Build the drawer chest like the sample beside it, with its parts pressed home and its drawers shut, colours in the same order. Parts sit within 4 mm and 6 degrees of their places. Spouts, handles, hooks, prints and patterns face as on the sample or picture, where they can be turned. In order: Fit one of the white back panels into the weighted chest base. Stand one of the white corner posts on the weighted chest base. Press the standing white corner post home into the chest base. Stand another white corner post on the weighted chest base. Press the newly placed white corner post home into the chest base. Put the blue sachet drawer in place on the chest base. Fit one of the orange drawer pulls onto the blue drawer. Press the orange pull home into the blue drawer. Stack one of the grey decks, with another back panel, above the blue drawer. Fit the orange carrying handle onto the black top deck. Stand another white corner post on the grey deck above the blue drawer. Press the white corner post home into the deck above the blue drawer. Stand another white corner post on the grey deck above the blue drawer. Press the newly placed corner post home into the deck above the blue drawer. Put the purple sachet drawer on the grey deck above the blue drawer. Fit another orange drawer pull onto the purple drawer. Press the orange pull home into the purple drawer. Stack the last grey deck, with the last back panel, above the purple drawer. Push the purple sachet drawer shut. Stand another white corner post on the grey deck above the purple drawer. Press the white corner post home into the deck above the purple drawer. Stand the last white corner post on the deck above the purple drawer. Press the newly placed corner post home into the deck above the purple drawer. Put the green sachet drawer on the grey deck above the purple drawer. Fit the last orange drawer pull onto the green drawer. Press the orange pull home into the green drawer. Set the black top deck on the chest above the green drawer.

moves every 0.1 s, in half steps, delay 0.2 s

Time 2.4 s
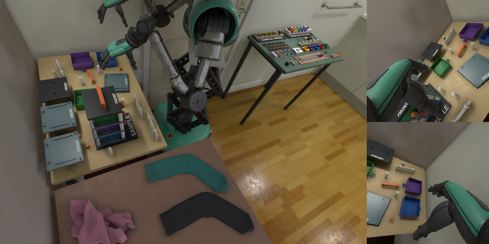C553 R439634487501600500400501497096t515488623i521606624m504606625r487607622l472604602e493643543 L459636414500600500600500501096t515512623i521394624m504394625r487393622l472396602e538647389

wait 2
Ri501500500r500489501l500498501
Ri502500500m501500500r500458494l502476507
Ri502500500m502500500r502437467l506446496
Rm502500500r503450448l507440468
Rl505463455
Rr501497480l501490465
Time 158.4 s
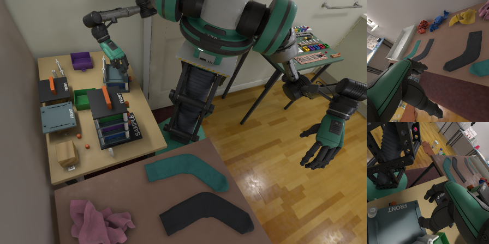C553 R451664442501600500585499448044t515518624i524576625m506576625r490540566l478539560e475619518 L626623326500600500533500594096t515512623i521394624m504394626r487393622l472396602e657626410

Re503470497 L500466500e500462503
Re503474497 L500470500e500468503
Re501478499 L500474497e501472501
R500498500e501482499 L500478497e500478500
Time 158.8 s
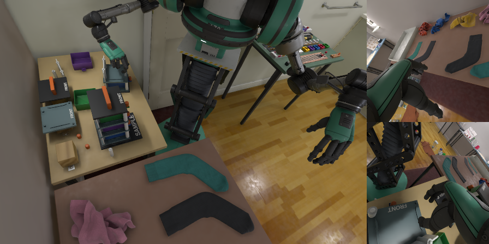C553 R451664442501600500585499448044t515518624i524576625m506576625r490540566l478539560e476612518 L626615326500600500533500594096t515512623i521394624m504394626r487393622l472396602e657618410

Re501486499 L500482500e500484500
L500488500e501488501
hold
hold
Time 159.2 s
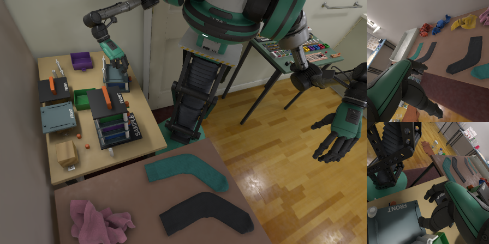C553 R451664442501600500585499448044t515518624i524576625m506576625r490540566l478539560e476609518 L626610326500600500533500594096t515512623i521394624m504394626r487393622l472396602e657614411

hold
hold
hold
R503480500
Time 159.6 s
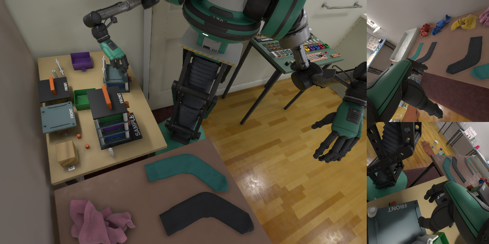C553 R451664442501600500585499448044t515518624i524576625m506576625r490540566l478539560e476609518 L626610326500600500533500594096t515512623i521394624m504394626r487393622l472396602e657614411

R510468499503500500500
R540484494508498503500
R571510489514498506500
R589532487517496508500
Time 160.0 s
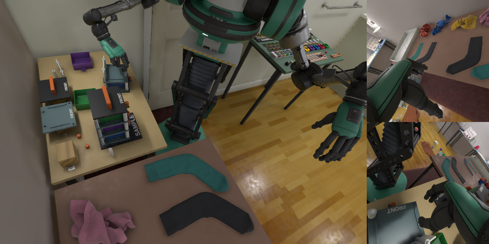C553 R453660442501600502585500448044t515518624i524576625m506576625r490540566l478539560e476608519 L626610326500600500533500594096t515512623i521394624m504394626r487393622l472396602e657614411

R595548490520496508500
R593560497518498507500
R586566504514500506500
R576574514511500506500
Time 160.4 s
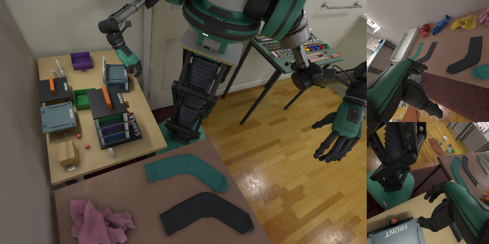C553 R472668440494599516586513451044t515518624i524576625m506576625r490540566l478539560e478609519 L627610326500600500533500594096t515512623i521394624m504394626r487393622l472396602e657614411

R568580523510502504500
R557586534507504501500e540508508
R545588542503506500500e544502513
R537590548499508499500e542498514
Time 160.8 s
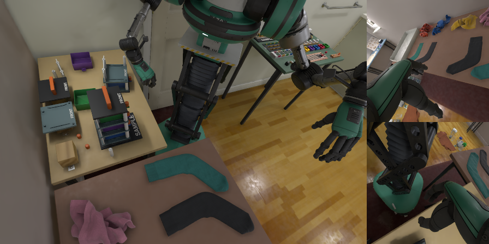C553 R488685444491596525585520452044t515518624i524576625m506576625r490540566l478539560e484611519 L626610326500600500533500594096t515512623i521394624m504394626r487393622l472396602e657614411

R531590551497510497500e540496514
R527590552493516496500e542498511
R526590551492522494500e544498510
R521582547486528494500e544498507
